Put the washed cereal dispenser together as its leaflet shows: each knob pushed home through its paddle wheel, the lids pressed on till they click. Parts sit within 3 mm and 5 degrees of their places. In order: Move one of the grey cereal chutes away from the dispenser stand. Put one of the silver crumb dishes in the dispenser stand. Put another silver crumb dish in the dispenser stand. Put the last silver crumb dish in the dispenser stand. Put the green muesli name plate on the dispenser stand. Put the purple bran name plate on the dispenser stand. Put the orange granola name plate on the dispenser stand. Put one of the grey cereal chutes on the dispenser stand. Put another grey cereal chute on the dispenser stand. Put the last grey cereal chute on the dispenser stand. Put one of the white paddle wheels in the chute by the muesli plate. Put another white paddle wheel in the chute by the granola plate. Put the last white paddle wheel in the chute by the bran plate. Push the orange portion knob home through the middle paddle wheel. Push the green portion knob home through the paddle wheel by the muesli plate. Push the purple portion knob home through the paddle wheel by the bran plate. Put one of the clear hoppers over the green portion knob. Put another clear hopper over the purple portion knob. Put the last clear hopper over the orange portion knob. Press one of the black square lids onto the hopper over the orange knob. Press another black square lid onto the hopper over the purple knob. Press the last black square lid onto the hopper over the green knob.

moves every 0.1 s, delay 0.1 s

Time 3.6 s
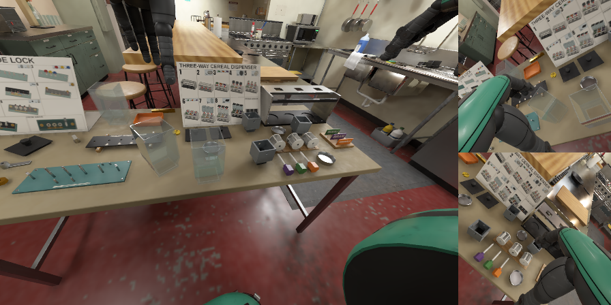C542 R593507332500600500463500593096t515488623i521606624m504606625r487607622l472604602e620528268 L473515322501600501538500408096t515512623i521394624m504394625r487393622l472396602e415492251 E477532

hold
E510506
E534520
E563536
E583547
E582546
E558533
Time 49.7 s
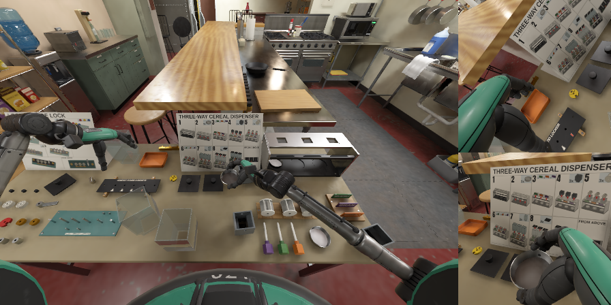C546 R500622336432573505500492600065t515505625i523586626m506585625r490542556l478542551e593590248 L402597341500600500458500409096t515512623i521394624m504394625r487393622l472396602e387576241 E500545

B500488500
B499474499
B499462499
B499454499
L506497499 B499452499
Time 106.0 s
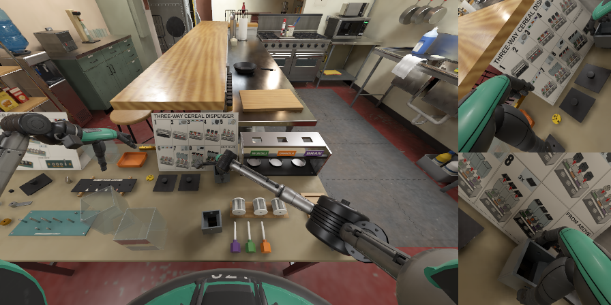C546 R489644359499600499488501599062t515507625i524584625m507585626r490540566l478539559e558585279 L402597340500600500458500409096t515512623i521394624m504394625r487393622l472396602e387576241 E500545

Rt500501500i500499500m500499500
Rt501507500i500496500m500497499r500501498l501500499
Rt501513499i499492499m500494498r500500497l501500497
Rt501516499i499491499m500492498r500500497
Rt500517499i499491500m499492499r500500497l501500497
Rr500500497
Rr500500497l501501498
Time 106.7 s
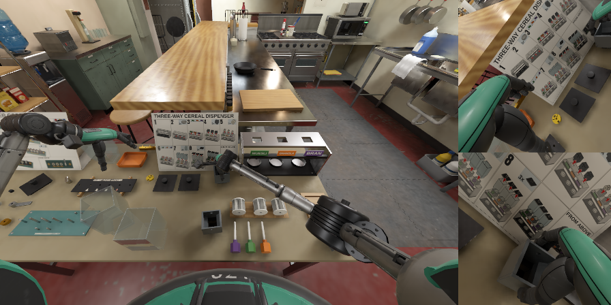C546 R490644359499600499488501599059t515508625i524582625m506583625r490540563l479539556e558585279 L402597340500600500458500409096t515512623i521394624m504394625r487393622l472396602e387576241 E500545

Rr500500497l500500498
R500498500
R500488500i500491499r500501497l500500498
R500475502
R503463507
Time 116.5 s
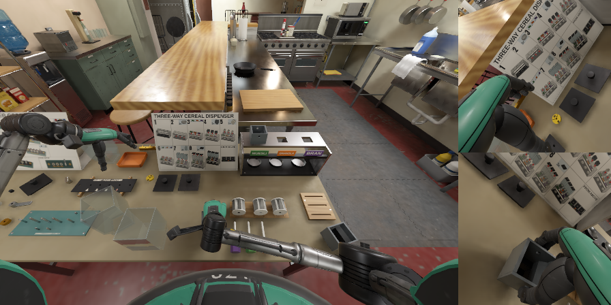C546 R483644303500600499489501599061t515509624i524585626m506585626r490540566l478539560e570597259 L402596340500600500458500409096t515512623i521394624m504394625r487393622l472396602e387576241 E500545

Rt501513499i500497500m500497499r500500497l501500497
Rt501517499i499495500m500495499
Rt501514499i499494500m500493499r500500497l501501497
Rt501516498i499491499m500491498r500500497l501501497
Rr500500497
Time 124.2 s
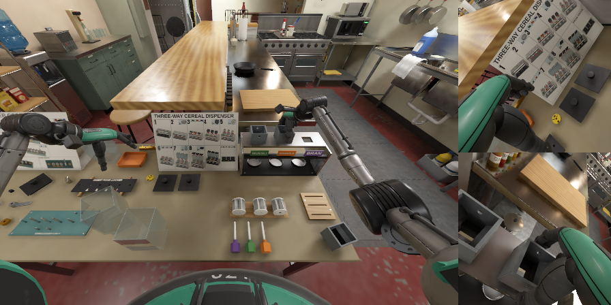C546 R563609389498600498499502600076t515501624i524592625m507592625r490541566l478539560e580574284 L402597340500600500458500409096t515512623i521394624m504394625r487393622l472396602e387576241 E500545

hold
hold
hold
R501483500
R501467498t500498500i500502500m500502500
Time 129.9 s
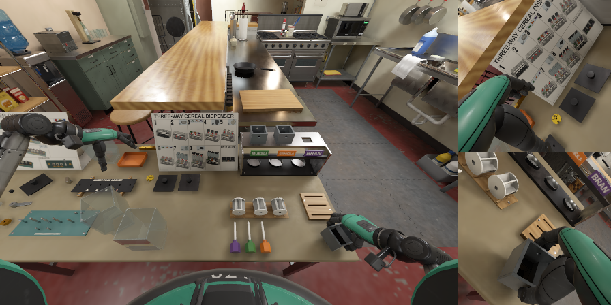C546 R596645289500600498474501596059t515509624i524583626m506583626r490541559l479540553e577588190 L402597340500600500458500409096t515512623i521394624m504394625r487393622l472396602e387576241 E500545

R500468509500501500500
R500465520r500501499l500501499
R500466534500502500500
R500469543500503500500e519513540
R500470547500504500500
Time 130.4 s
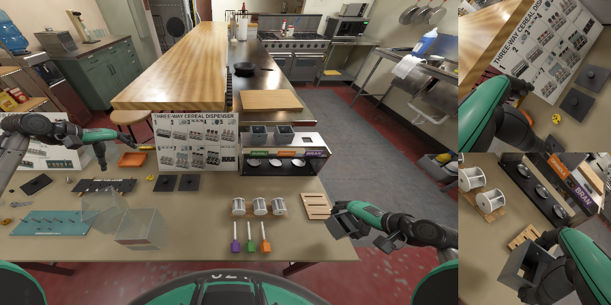C546 R596630297500600498475501597059t515509624i523583625m506583626r490542556l478542551e583589195 L402597340500600500458500409096t515512623i521394624m504394625r487393622l472396602e387577241 E500545

R499470547500504500500
R499469547500504500500
R499470546501504500500
R500470546501504500500
R500470546501504500500
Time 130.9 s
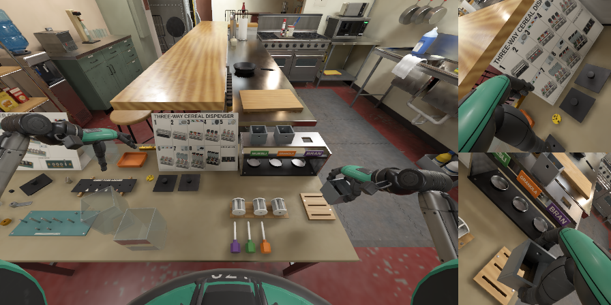C546 R596615321499600498482502598059t515509624i523583625m506583626r490543556l478542551e594592220 L402597340500600500458500409096t515512623i521394624m504394625r487393622l472396602e387576241 E500545

R499470547500504500500
R499470547500504500500
R499472548501504500500
R499474548501504500500
R499479550501504500500
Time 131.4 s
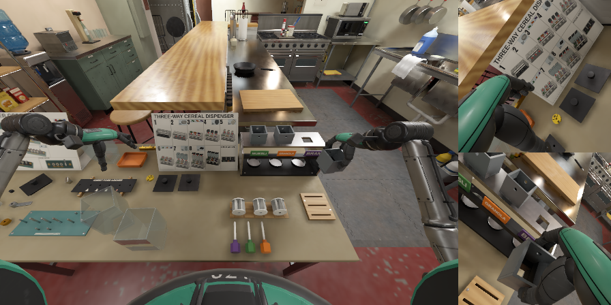C546 R596601345499600498489502599059t515509624i523583625m506583626r490543556l478542551e599587247 L402597340500600500458500409096t515512623i521394624m504394625r487393622l472396602e387576241 E500545

R499483552501504500500
R498490554501504500500
R498494554501504500500
R497499553501503500500
R497502549501503500500
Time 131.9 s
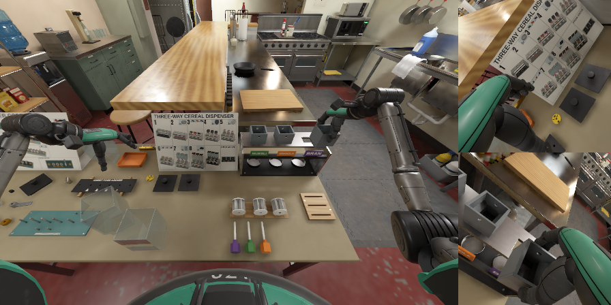C546 R595594372498600497496503600059t515509624i523583625m506583626r490543556l478542551e594576272 L402597340500600500458500409096t515512623i521394624m504394625r487393622l472396602e387576241 E500545

R497511537
R498518522502501499500
R499516509
hold
hold
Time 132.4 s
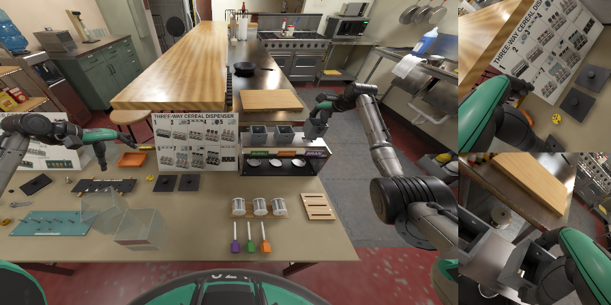C546 R595599388499600498499502600059t515509624i523583625m506583626r490543556l478542551e587568284 L402597340500600500458500409096t515512623i521394624m504394625r487393622l472396602e387576241 E500545

hold
hold
hold
R497500502500501500500
R495500503500501499500
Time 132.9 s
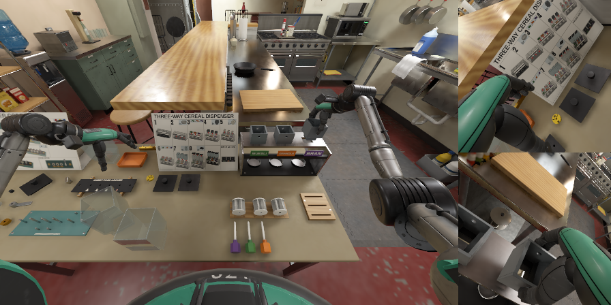C546 R594599388499600498499502600059t515509624i523583625m506583626r490543556l478542551e587569284 L402597340500600500458500409096t515512623i521394624m504394625r487393622l472396602e387576241 E500545

R495500503
hold
hold
hold
R501503499
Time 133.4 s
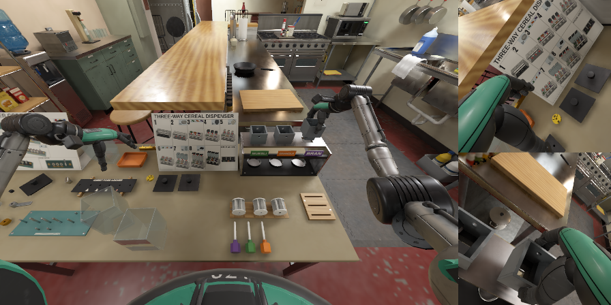C546 R593600389500600498500502600059t515509624i523583625m506583626r490543556l478542551e586568284 L402597340500600500458500409096t515512623i521394624m504394625r487393622l472396602e387576241 E500545

R502507498501500500500
R502509498
R501509499
R499510500
R499511500
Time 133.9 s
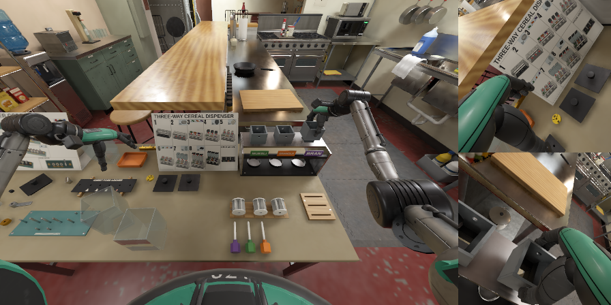C546 R594604389500600499500501600059t515509624i523583625m506583626r490543556l478542551e586570283 L402597340500600500458500409096t515512623i521394624m504394625r487393622l472396602e387576241 E500545

R500512500
R500513499
R500509499
hold
hold
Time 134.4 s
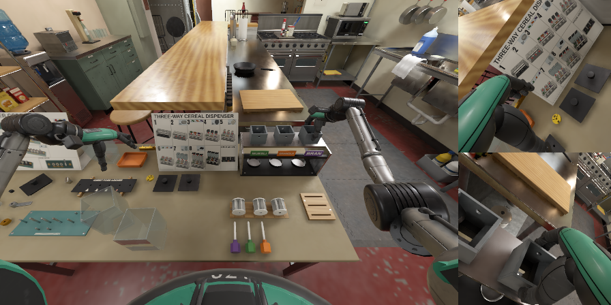C546 R593609389500600499500501600059t515509624i523583625m506583626r490543556l478542551e585572283 L402597340500600500458500409096t515512623i521394624m504394625r487393622l472396602e387576241 E500545

Rt501512500i500494500m500493499
Rt500504500i500498500m500498500
Rt500499500i500501500m500501500
Rt500499500i500501500m500501500
Rt500498500i500502500m500502500
Rt500498500i500502500m500502500
Rt500495500i500505500m500506500r500499501l500499501
Rt500495500i500507500m500507500r500499504l500500503
Ri500505500l501498505
Rr500499507l500499503
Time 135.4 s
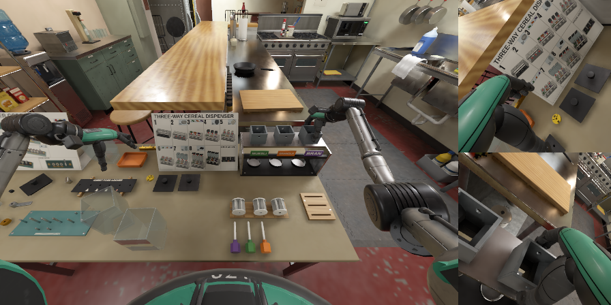C546 R593609389500600499500501600074t515502624i524591626m506591626r490541559l478541553e586572282 L402597340500600500458500409096t515512623i521394624m504394625r487393622l472396602e387576241 E500545

Rl501498503
Rr500499504l501499503
hold
Rl500500502
Rr500500501
R500497500
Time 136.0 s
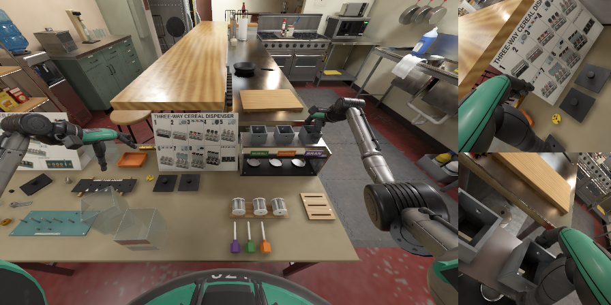C546 R593609389500600499500501600076t515501624i524592626m506592626r490540566l479539559e586572282 L402597340500600500458500409096t515512623i521394624m504394625r487393622l472396602e387576241 E500545

R500483500
R499468498t500503500i500498500m500498500
R495464488t500505500i500496500m500495500
R489472475t500505500i500496500
R483485461499500501500t500501500i500500499m500500499
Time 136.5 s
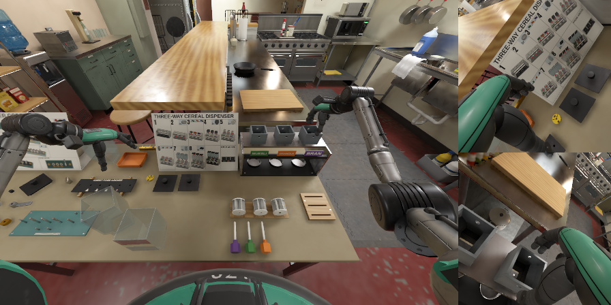C546 R592598386500600500500500600070t515504624i524589626m506589626r490540566l479539559e587571282 L402597340500600500458500409096t515512623i521394624m504394625r487393622l472396602e387576241 E500545

R478495452499500502500t500506500i500497500m500498499r500500499l500500499
R475502449t500502500i500498500m500498500r499500500l500500501e506530462
R473506450499500502500t500505500i500496500m500497500r500500499l501500500
R470512453499499503500t500499500i500499500m500499500r500500501l500500501
R468517456499499503500
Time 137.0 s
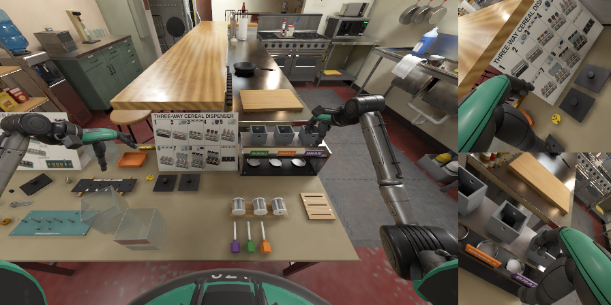C546 R581596362498600500501500600061t515509624i524585625m506586625r490540566l479539559e591584265 L402597340500600500458500409096t515512623i521394624m504394625r487393622l472396602e387576241 E500545

R466522460i500501500
R464526463499500502500
R463530466499500503500r500500499
R463532468
R464532470499500502500
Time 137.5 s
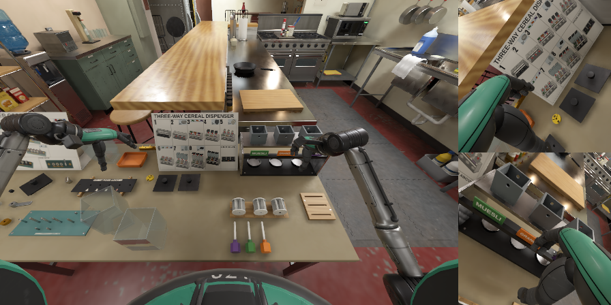C546 R563609343494600500500500600063t515508624i524586625m506586625r490540566l478539560e588594246 L402597340500600500458500409096t515512623i521394624m504394625r487393622l472396602e387576241 E500545

R464531470499500502500
R464531469500500502500
R463531469500500502500
R464532470
R466531472500500502500
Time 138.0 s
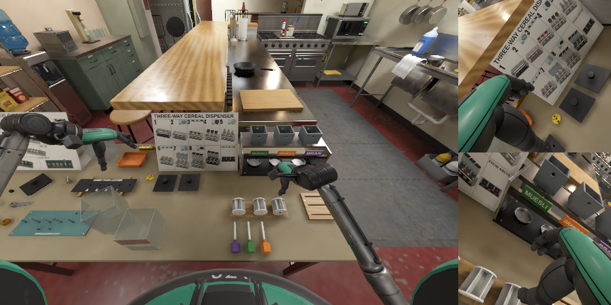C546 R544625328491600500501500600063t515508624i524586625m506586625r490540566l478539560e582599230 L402597340500600500458500409096t515512623i521394624m504394625r487393622l472396602e387576241 E500545

R475532478
R484530486
R493520494
hold
hold
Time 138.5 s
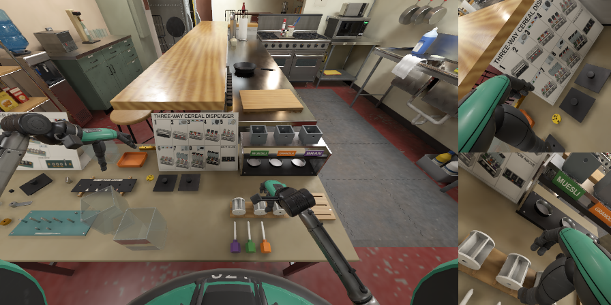C546 R535638320490600500501500600063t515508624i524586625m506586625r490540566l478539560e576600219 L402597340500600500458500409096t515512623i521394624m504394625r487393622l472396602e387576241 E500545

hold
hold
R496505501499500500500
R492510502
R493518502
R497521501
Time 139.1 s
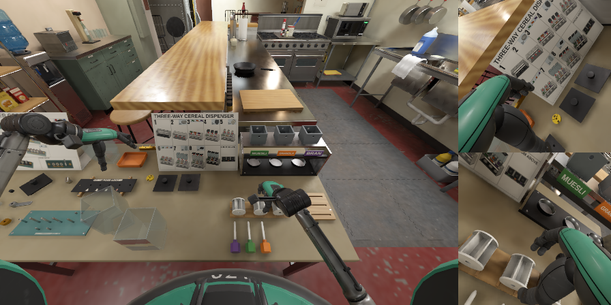C546 R533641320490599499501501600063t515508624i524586625m506586625r490540566l478539560e575601220 L402597340500600500458500409096t515512623i521394624m504394625r487393622l472396602e387576241 E500545

R500516500
R500506500500500501500
hold
Rt500503500i500497500m500497500
Rt500508500i500491500m500492500
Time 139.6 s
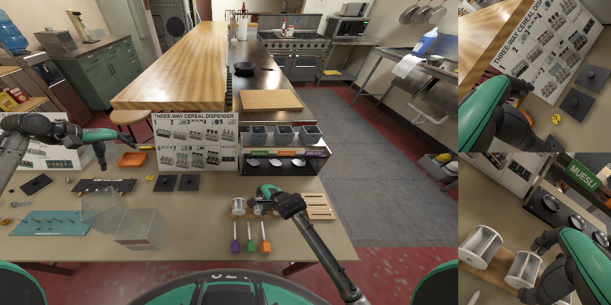C546 R532646320489599499501501600063t515508624i524586625m506586625r490540566l478539560e574601220 L402597340500600500458500409096t515512623i521394624m504394625r487393622l472396602e387576241 E500545

Rt500512500i500487500m500488500
Rt500511500i500489500m500488500
Rt500501500i500501500m500501500l501500499
Rt501507499i499500500m500501499r500500498l501500498
Rt501512498i499498499m500499498r500500497l501500497
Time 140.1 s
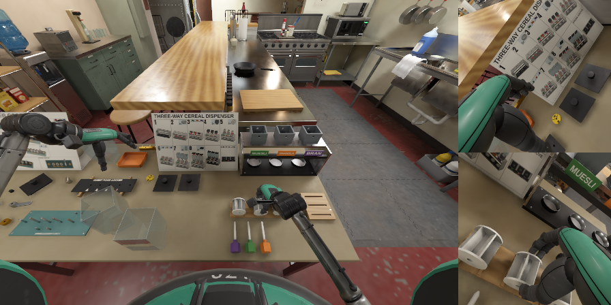C546 R532646320489599499501501600050t515513625i524578626m506578626r490540566l479539559e574601220 L402597340500600500458500409096t515512623i521394624m504394625r487393622l472396602e387576241 E500545

Rt501510499i499495499m500496499r500500497
Rt500510499i500492499m500493499r500500497l501500497
Rr500500497
Rr500500497l500500498
Rt501512498r500500497l500500498
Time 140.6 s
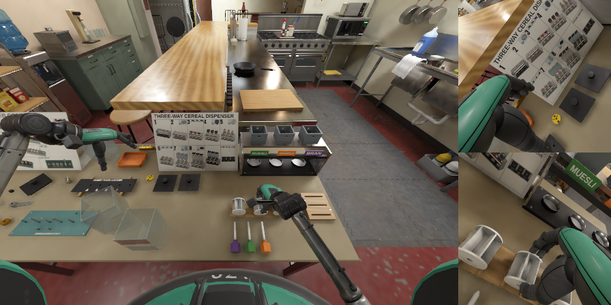C546 R532646320489599499501501600048t515515624i524578625m507578625r490540561l480539555e574601219 L402597340500600500458500409096t515512623i521394624m504394625r487393622l472396602e387576241 E500545

hold
R500497500r500501498l500501498
R500487500
R501475502
R501466509t501512499r499501499l500501499
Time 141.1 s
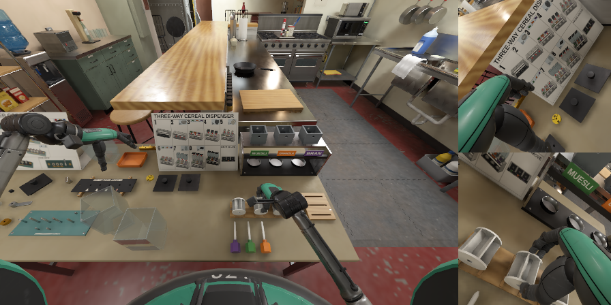C546 R532643320489599499501501600048t515515624i524578625m507578625r491540558l479540552e574601220 L402597340500600500458500409096t515512623i521394624m504394625r487393622l472396602e387576241 E500545

R500462518500500499500
R499460528500500498500
R499459536r500501499l500501499
R500459540500500498500
R500459540
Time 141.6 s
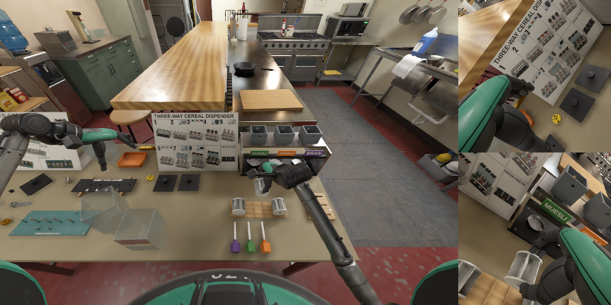C546 R532623333491600499501501600048t515515624i524577625m507578625r490542556l478542551e572602234 L402597340500600500458500409096t515512623i521394624m504394625r487393622l472396602e387576241 E500545

R500459540500500498500
R500458540500500498500
R500458540e498479552
R500459540501500499500e504474551
R501459540501500498500e500471548
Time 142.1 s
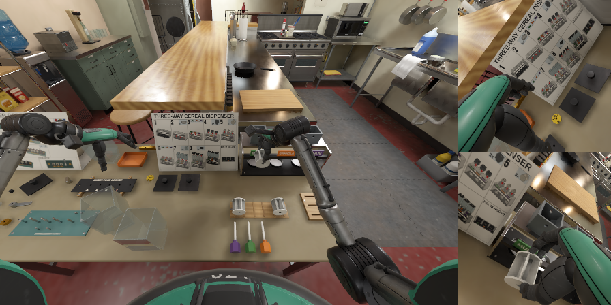C546 R532602354494600498501502600048t515515624i524577625m507578625r490542556l478542551e568596261 L402597340500600500458500409096t515512623i521394624m504394625r487393622l472396602e387577241 E500545

R501460540500500498500e499468546
R500461542501500498500e499463543
R501466544e498461539
R501475547501500499500e498460535
R502488547501500499500e495463529
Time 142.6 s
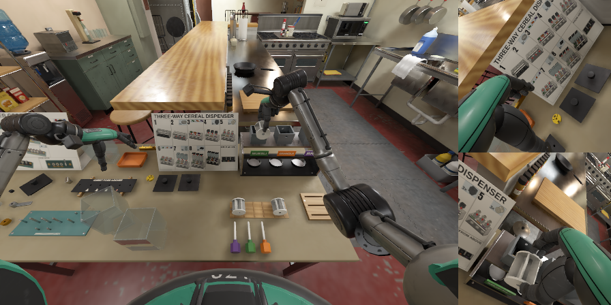C546 R533584375497600498500502600048t515515624i524577625m507578625r490542556l478542551e568579284 L402597340500600500458500409096t515512623i521394624m504394625r487393622l472396602e387577241 E500545

R502505536e498475518
R501516523501500500500e501488507
R501516510e503497502
hold
hold
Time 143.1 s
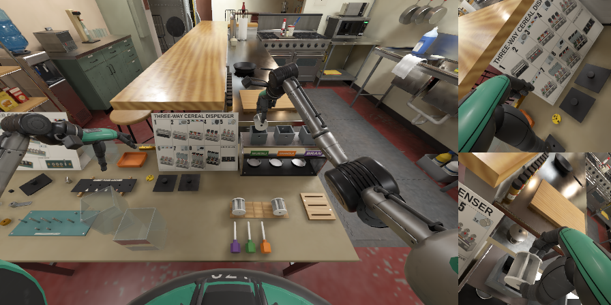C546 R533586389499600498500502600048t515515624i524577625m507578625r490542556l478542551e567567292 L402597340500600500458500409096t515512623i521394624m504394625r487393622l472396602e387576241 E500545

hold
hold
hold
R500504501500501499500
R499508501
R499511501500501500500
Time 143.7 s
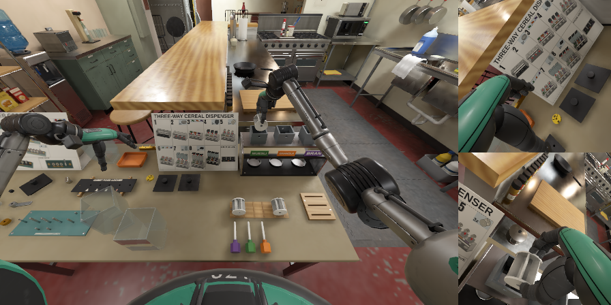C546 R533587389499600499501501600048t515515624i524577625m507578625r490542556l478542551e567567292 L402597340500600500458500409096t515512623i521394624m504394625r487393622l472396602e387576241 E500545

R499513500
R499516499
R499519499
R500521500
R500519500
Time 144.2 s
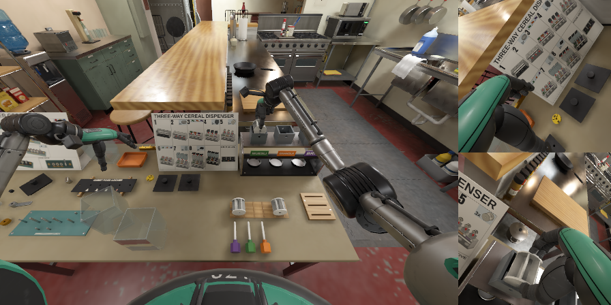C546 R533595389499600499502501600048t515515624i524577625m507578625r490542556l478542551e567570291 L402597340500600500458500409096t515512623i521394624m504394625r487393622l472396602e387576241 E500545

R500513499
hold
hold
hold
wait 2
Rt501506500i500497500m500497500
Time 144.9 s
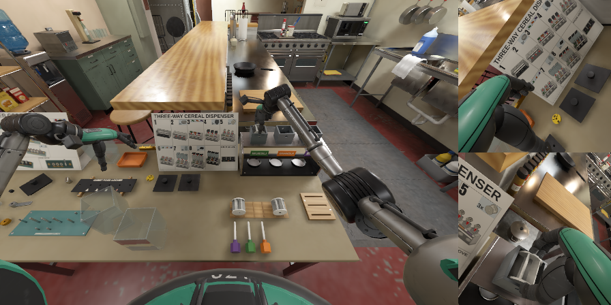C546 R533600389499600499502501600048t515515624i524577625m507578625r490542556l478542551e567572289 L402597340500600500458500409096t515512623i521394624m504394625r487393622l472396602e387576241 E500545

Rt500499500i500499500m500499500
Ri500501500m500501500
Rt500499500i500502500m500502500
Rt500499500i500503500m500503500
Rt500498500i500503500m500503500
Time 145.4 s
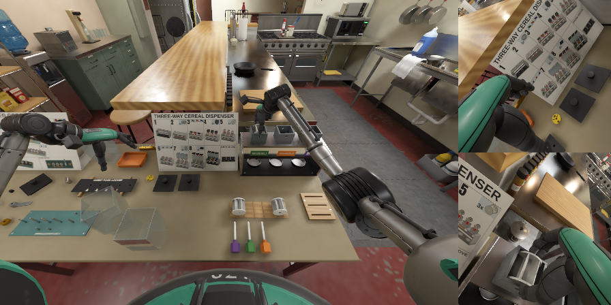C546 R533600389499600499502501600052t515513625i524579625m507580625r490542556l478542551e567572289 L402597340500600500458500409096t515512623i521394624m504394625r487393622l472396602e387576241 E500545

Rt500496500i500504500m500504500r500499504l500499503
Rt500497500
Rr500499507l501498505
Rl500499503
Rr500500504l500500503
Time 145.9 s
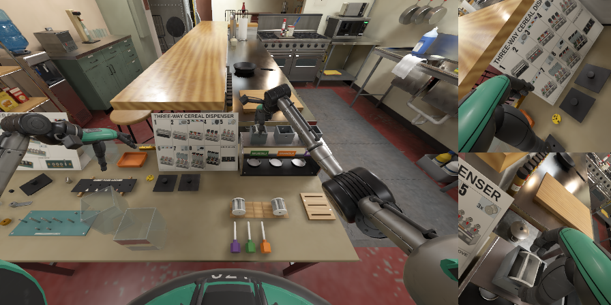C546 R533600389499600499502501600059t515509625i524584625m507584625r490540562l478540556e567572289 L402597340500600500458500409096t515512623i521394624m504394625r487393622l472396602e387576241 E500545

Rr500500502l500500502
Rr500500502
Rl501500501
Rl501500501
R502491499
R506476496l500499501
R515471486500500499500t500498500i500503500m500502500
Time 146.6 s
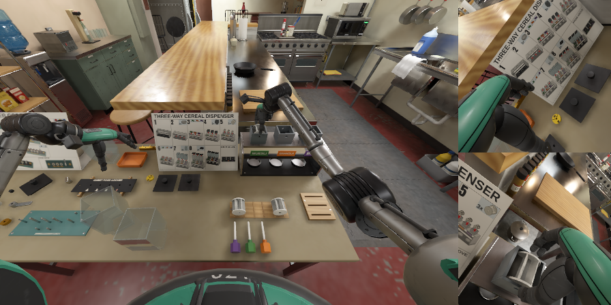C546 R533598389499600499502501600060t515509625i524584625m507584625r490540566l479540559e567572289 L402597340500600500458500409096t515512623i521394624m504394625r487393622l472396602e387576241 E500545

R528483472500500498500
R534500460
R532513454499500498500
R524521452
R515528452499499498500
